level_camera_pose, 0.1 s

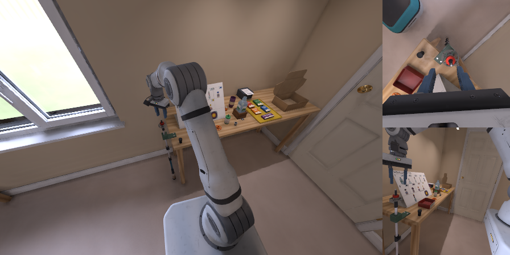R -187 521 622, 0 100 0, -92 0 40, 44. Camera 749, 0 71 70, 100 0 0
R453630405500600500408500540044

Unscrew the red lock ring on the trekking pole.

R451636407499600500414499551044
